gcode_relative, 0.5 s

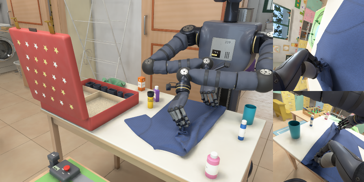R 306 68 32, -8 34 -94, 97 24 0, 0, tips 15 42 124, 22 48 125, 7 54 128, -13 47 121, -28 49 109. L 616 42 42, 9 49 -86, -98 18 0, 0, tips 14 -39 123, 22 -51 126, 4 -41 122, -12 -47 122, -28 -49 109. Base. Camera 1358 400 533, -72 -58 -38, -63 78 0

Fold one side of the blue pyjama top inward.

T1 G91 G1 X7.5 Y-13.8 Z-0.4 A-0.6 B0.2 C0.8 S0.0
T2 G91 G1 X8.8 Y-1.6 Z-4.4 A0.2 B0.2 C0.0 S0.0
